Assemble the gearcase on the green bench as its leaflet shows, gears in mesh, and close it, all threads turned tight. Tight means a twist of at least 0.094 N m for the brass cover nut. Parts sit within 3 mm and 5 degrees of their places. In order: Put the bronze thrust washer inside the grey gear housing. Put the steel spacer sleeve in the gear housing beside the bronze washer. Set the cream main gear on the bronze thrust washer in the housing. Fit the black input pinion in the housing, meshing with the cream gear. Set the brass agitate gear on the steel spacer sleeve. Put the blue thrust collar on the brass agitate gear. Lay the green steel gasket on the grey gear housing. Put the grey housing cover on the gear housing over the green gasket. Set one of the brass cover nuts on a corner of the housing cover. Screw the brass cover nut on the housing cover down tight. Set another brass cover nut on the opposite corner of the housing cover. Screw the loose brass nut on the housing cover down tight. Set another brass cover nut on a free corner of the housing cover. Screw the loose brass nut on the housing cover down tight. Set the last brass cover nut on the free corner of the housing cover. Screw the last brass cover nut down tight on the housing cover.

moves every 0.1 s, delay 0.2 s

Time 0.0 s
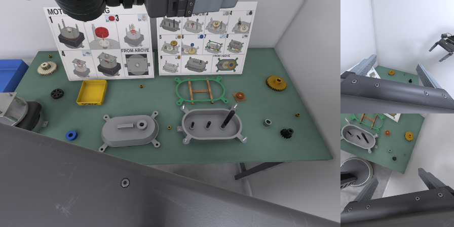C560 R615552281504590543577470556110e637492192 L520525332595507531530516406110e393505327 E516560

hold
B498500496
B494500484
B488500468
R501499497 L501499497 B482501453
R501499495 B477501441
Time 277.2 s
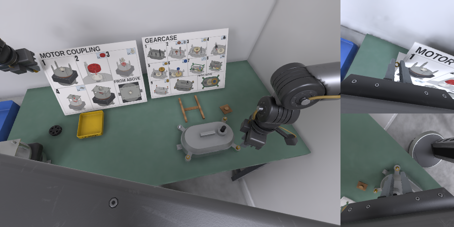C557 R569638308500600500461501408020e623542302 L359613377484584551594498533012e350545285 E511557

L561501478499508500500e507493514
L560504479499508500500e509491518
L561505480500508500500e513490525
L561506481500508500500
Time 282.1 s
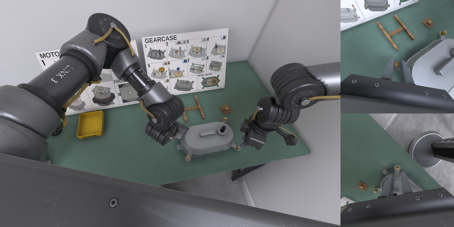C557 R569638308500600500461501408020e623542302 L511651334534579552584500445019e459558342 E511557

L500500500484500511500
L500500499483500511500e498482502
L500501499483500511500
L499501499483500511500
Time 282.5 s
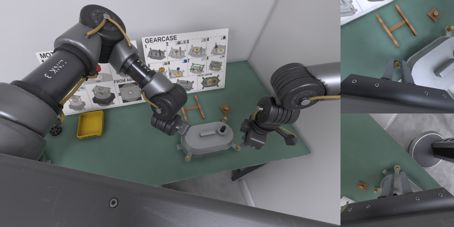C557 R569638308500600500461501408020e623542302 L511651334525589539584501445019e457553343 E511557

L499501498484500511500
L498501498484500511500
L498501497484500511500
L499501498486489508500
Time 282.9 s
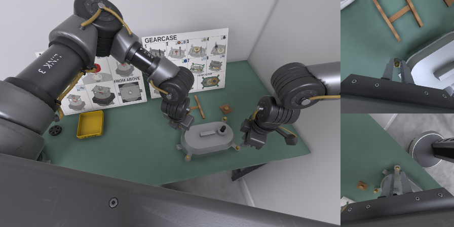C557 R569638308500600500461501408020e623542302 L511651333511598517584500445019e457549343 E511557

L500500498492471504500
L500500499497456501500
L499500500500449500500
L499501500500448500500e495511501
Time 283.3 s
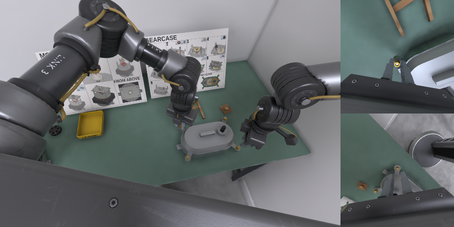C557 R569638308500600500461501408020e623542302 L511651333500600500591500459019e460550342 E511557

L500500500500448500500
L500500500500459500500
L500500500500477500500
hold
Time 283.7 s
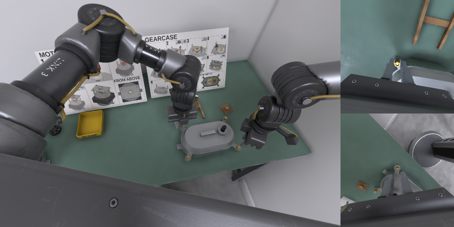C557 R569637308501600500461501408020e623541302 L511650333500600500596500527019e458553342 E511557

hold
hold
L500499500500501500481
hold
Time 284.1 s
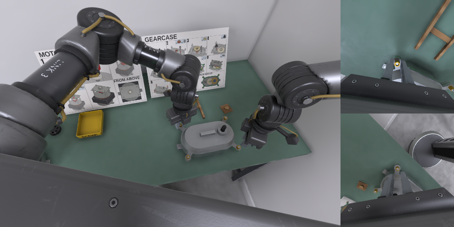C557 R569637308500600500461501408020e623541302 L511650333500600500589500546019e457555342 E511557

hold
hold
hold
L500500500
L500500500501511500500
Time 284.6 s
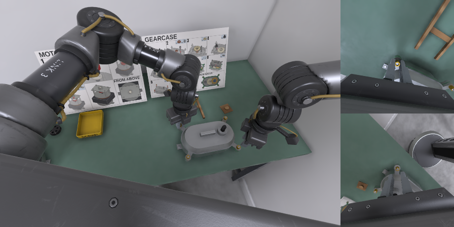C557 R569637308500600500461501408020e623541302 L511650333500600499589500545012e457555342 E511557

L500500500501532500500
L500500500500549500500
L500500500500556500500
L500500500500558500500e507485498
L500500500500558500500
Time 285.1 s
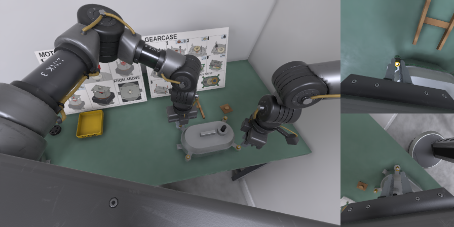C557 R569637309500600500461501408020e623541302 L511650333500600500600500502012e458552342 E511557

L500500500500558500500
L501500500500557500500
L501500500500557500500
L501500500500557500500e509486497
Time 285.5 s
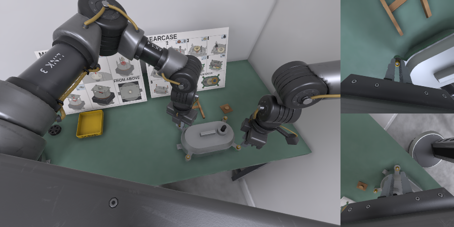C557 R569637308500600500461501408020e623541302 L510650333500600500579500438012e461547342 E511557

L501500500500558499500
L501501500500558499500
L501501500500558500500
L501501499500558500500e505493498
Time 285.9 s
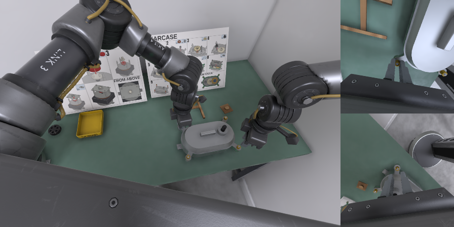C557 R569637308501600500461501408020e623541302 L511650333500600500513500401012e464542341 E511557

L501501499500557500500
L501501499500557500500e500500500
L501501499499557500500
L501501499499557500500e503498499
